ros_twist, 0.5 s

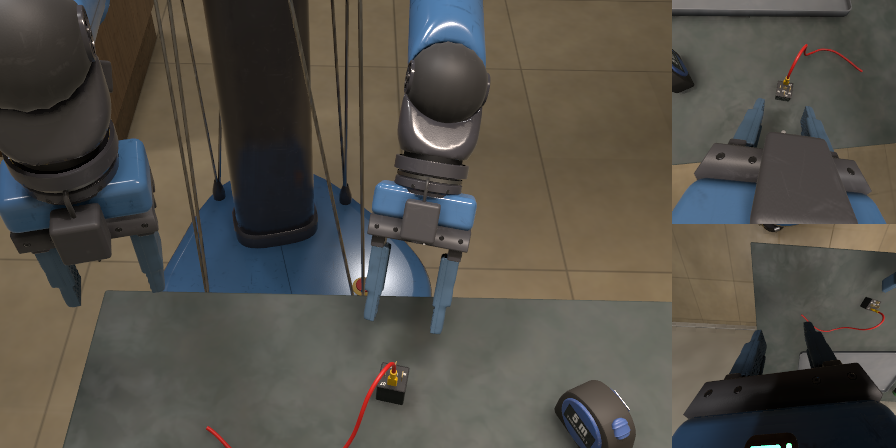R 519 -197 199, 0 0 -100, 0 100 0, 54. L 521 54 68, 60 -29 -75, -44 -90 0, 54. Camera 885 -101 668, -62 15 -77, 22 98 1

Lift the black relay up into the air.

right_twist: {linear: {x: -0.001, y: 0.000, z: 0.001}, angular: {x: 0.00, y: 0.00, z: 0.00}}
right_gripper: {position: 0.054}
left_twist: {linear: {x: 0.024, y: -0.012, z: -0.030}, angular: {x: 0.00, y: 0.00, z: 0.00}}
left_gripper: {position: 0.054}
